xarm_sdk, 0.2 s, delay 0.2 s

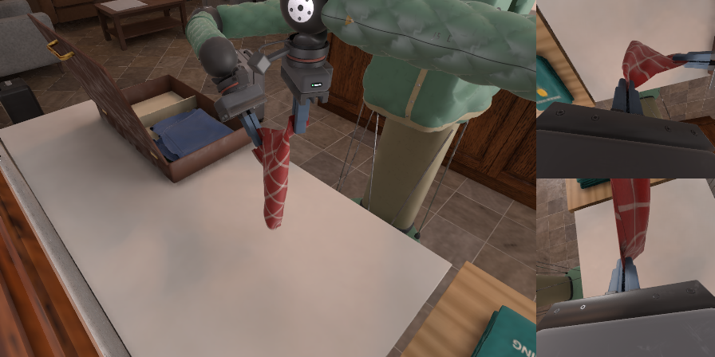R 723 -69 292, 2 67 -74, 100 -2 0, 2. L 746 66 407, 0 0 -100, -49 -87 0, 2. Base. Camera 1146 394 736, -52 -53 -67, -72 69 1
right.set_servo_cartesian([723.4, -69.3, 292.2, -180.0, -42.1, 88.6])
right.set_gripper_position(15)
left.set_servo_cartesian([746.1, 65.7, 407.4, -179.9, -0.3, -29.0])
left.set_gripper_position(14)
base.move(0.0, 0.0, 0.0)

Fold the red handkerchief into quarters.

right.set_servo_cartesian([734.2, -89.1, 305.5, -180.2, -31.5, 89.3])
right.set_gripper_position(0)
left.set_servo_cartesian([752.7, 71.2, 396.1, -180.0, -0.6, -44.6])
left.set_gripper_position(19)
